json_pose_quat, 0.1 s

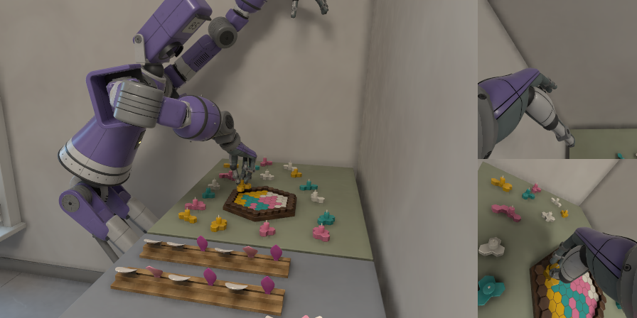R 422 -150 865, 0 0 -100, 67 74 0, 8, tips 15 34 124, 23 56 126, 6 58 125, -10 42 59. L 634 136 1400, 22 -21 -95, -96 -22 -18, 96, tips 15 12 123, 21 -106 124, 4 -106 125, -13 -107 122. Base. Camera 507 -1272 1251, -8 96 -27, 100 9 1
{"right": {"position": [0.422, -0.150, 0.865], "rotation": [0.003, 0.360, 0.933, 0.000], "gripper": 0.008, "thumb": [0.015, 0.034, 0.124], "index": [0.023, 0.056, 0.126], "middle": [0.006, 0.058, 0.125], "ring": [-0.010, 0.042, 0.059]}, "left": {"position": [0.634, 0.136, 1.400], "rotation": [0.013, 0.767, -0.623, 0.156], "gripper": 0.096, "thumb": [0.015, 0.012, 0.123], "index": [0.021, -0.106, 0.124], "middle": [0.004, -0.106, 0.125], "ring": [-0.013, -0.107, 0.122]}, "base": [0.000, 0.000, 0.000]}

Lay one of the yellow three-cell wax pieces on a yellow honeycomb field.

{"right": {"position": [0.421, -0.154, 0.864], "rotation": [0.002, 0.343, 0.939, -0.001], "gripper": 0.000, "thumb": [0.015, 0.039, 0.122], "index": [0.023, 0.053, 0.125], "middle": [0.006, 0.055, 0.124], "ring": [-0.010, 0.042, 0.060]}, "left": {"position": [0.634, 0.136, 1.399]}}
